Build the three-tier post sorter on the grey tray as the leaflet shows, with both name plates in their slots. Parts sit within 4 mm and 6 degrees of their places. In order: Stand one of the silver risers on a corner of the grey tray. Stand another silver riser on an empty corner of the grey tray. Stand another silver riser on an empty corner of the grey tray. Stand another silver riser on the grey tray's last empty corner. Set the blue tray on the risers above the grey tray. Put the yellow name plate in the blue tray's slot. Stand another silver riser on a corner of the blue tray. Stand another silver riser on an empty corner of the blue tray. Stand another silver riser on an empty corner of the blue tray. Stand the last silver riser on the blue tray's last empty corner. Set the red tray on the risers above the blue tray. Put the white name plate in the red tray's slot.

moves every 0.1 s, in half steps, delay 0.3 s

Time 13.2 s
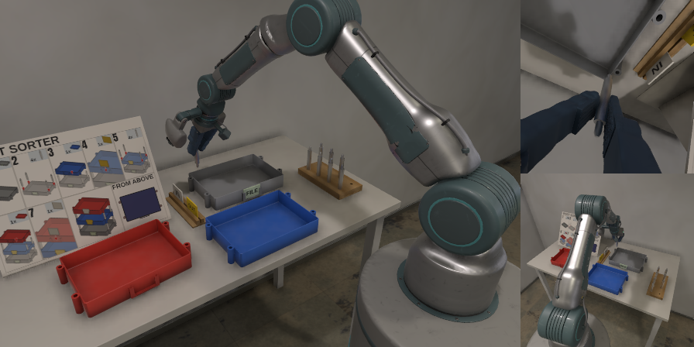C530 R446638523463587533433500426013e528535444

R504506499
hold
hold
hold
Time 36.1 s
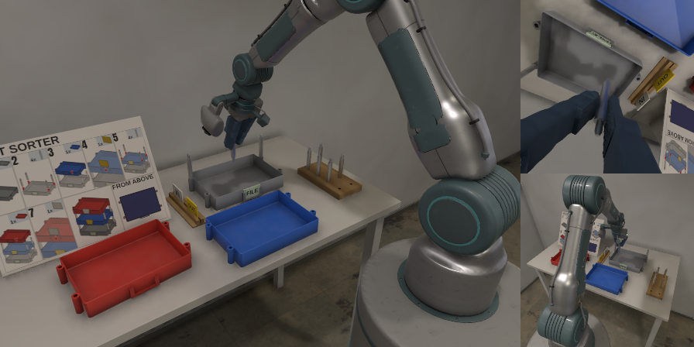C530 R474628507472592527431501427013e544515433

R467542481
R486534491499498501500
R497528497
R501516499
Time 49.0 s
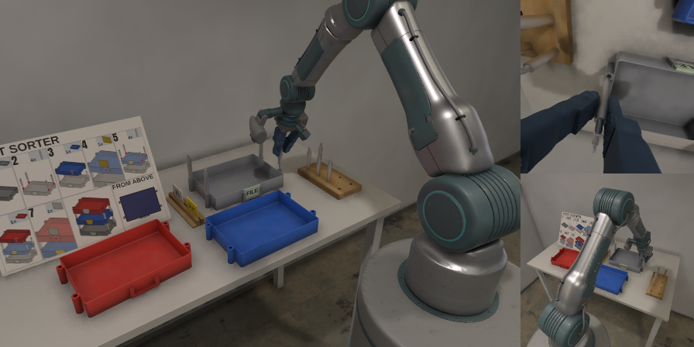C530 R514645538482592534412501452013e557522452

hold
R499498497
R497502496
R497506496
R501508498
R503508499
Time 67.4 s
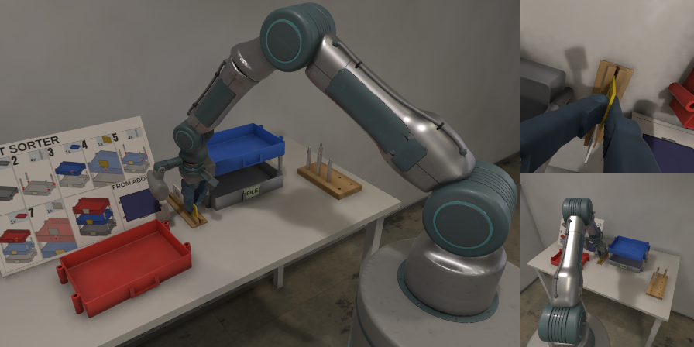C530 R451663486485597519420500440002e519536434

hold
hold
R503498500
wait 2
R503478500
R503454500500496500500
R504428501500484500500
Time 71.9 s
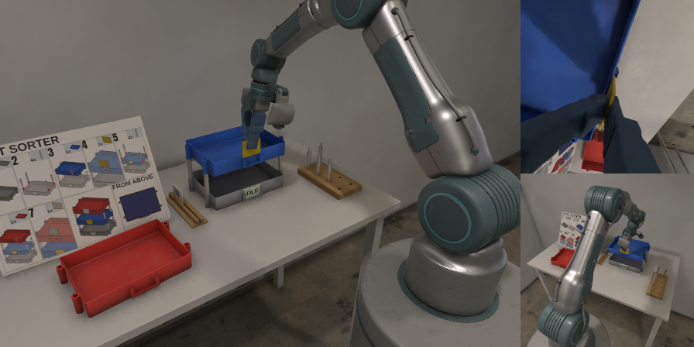C530 R493628510481597486558499418002e551521448

R501508498
R501510498
R501508498
R502508497
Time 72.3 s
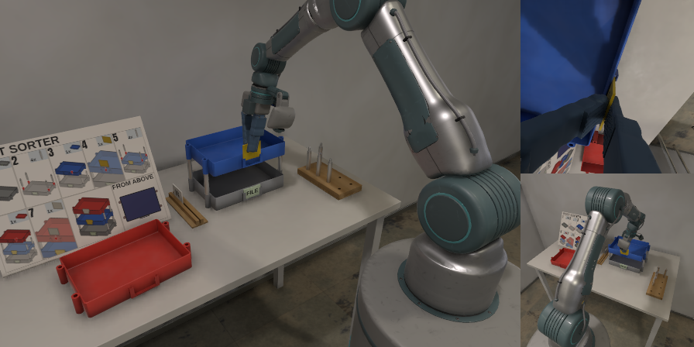C530 R493630510481597486558499418002e550522448

R504508498
R503510500
R501508498
R501506498
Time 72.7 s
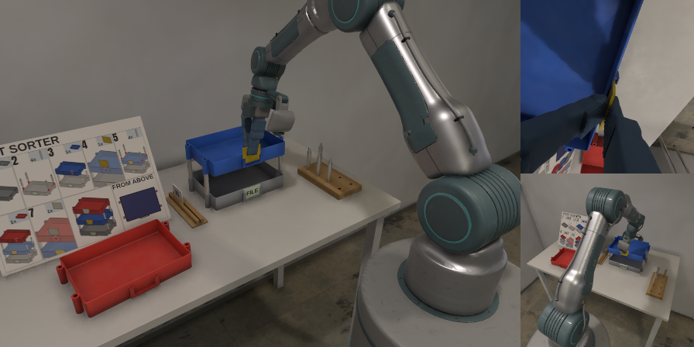C530 R493632510481597486558499418002e550523449

R501498498
hold
hold
hold
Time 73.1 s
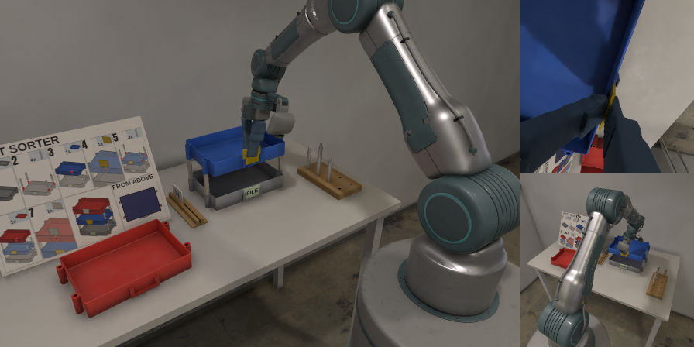C530 R493633510481597486558500418002e550523449

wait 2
R502498497500500500510
R502498497500500500508
hold
R503496499
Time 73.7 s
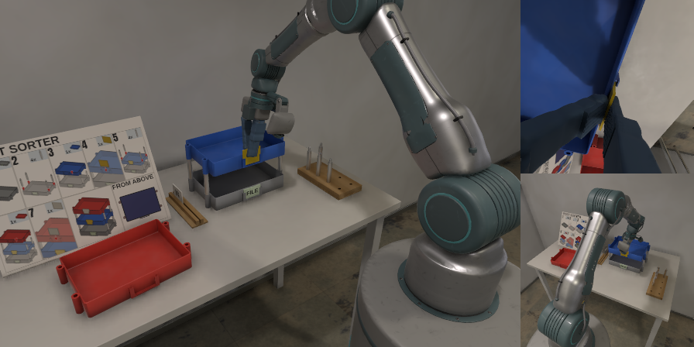C530 R493633510481597486557499418002e550523449

R503492499
R508478498
R513460499500502500511
R523448502499506502500
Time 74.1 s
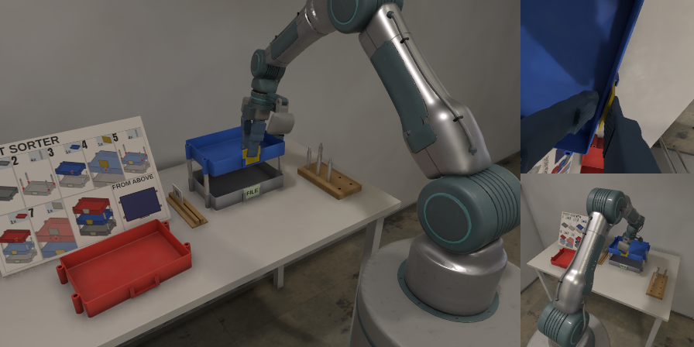C530 R493633510481597486558499418014e550523449

R528446505499514502500
R535462504498522503500
R539480506497528505500
R555500508496538507500
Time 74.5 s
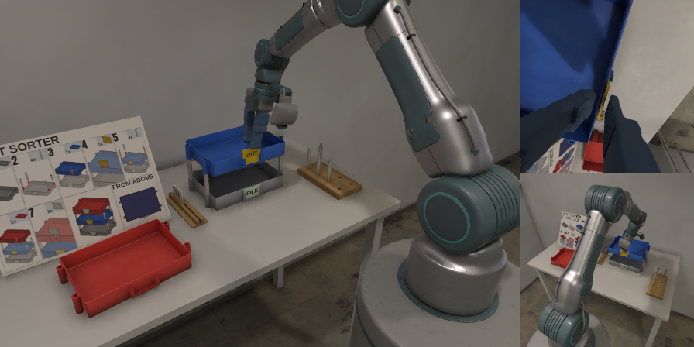C530 R497625510480597486554499416025e554519446

R568510512498550508500
R582518512498558510500
R586522513498560512500
R587528516500560512500
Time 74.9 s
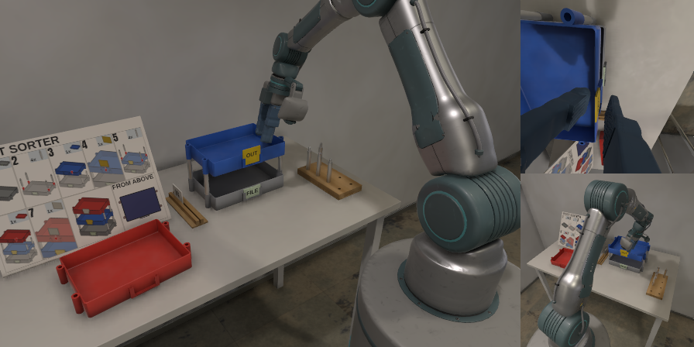C530 R507624513472596491529499404025e561514444

R585530516501560510500
R585530515502562510500
R585530514503562510500
R587528515504560509500
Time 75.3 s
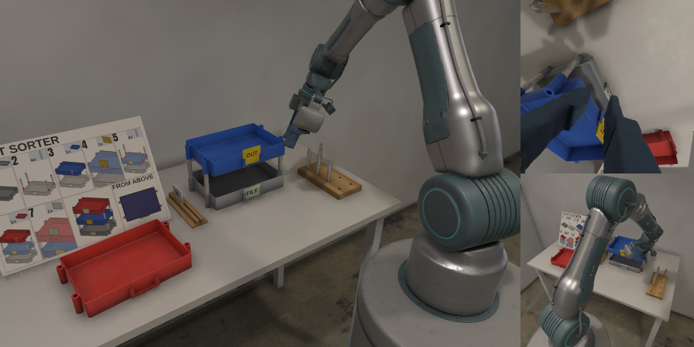C530 R525629516463593505486499401025e571510442

R586530516505560509500
R580528515506556508500
R573524512506552506500
R556518508505540503500
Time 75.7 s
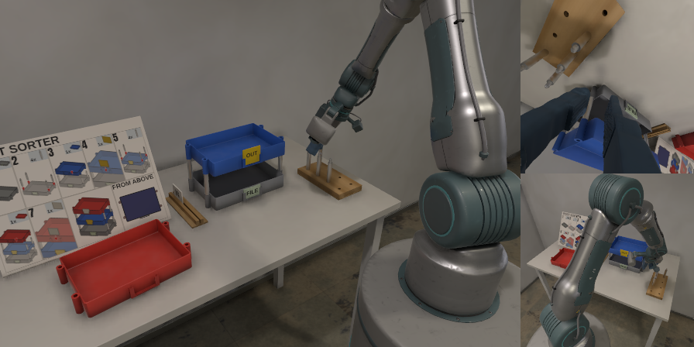C530 R543636520462589524446499416025e579508441

R538512505504526501500
R519506503503514500500
R507500501
hold
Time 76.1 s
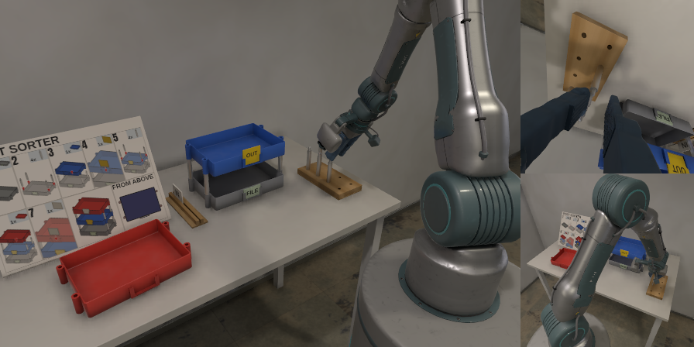C530 R555641522468587537424499435025e582508442

hold
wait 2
R498498496
hold
R498498496
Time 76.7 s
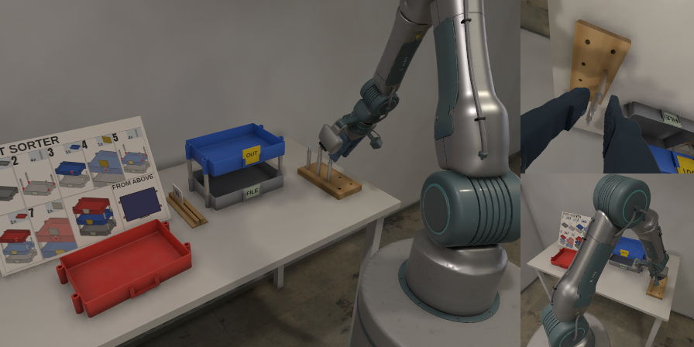C530 R556641522469587538422500437025e582508442

hold
hold
R495516506502500501500
R492532514
R487548520
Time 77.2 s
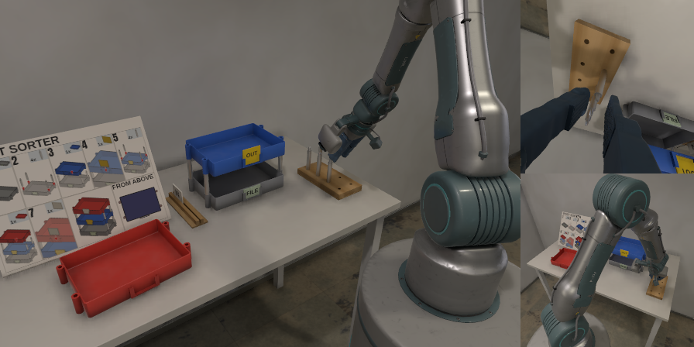C530 R555641522469587538422500437025e582508442

R488548521
R488544518503500500500
R492534514
R493524512
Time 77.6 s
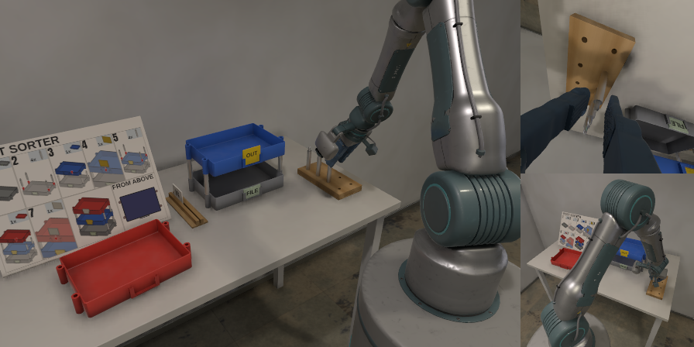C530 R553650526468587538422500437025e580514450

R497516510
R499508504
R500502500
hold
